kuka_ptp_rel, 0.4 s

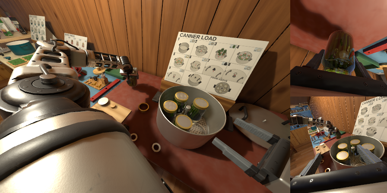R joints 49 57 -68 128 -67 19 -49, 355 -4 255, 17 97 -17, 99 -17 0, 105. L joints 69 87 -92 89 56 -45 63, 438 606 99, 43 38 -82, -66 75 0, 78. Torso joints 423. Base. Head 49 45. Camera 94 62 519, 47 53 -70, 75 -66 0

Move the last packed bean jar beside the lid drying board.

L: PTP_REL {A1 -3.42, A2 10.45, A3 -4.66, A4 22.31, A5 -15.53, A6 -2.44, A7 19.13}
L: GRIP(68.4)
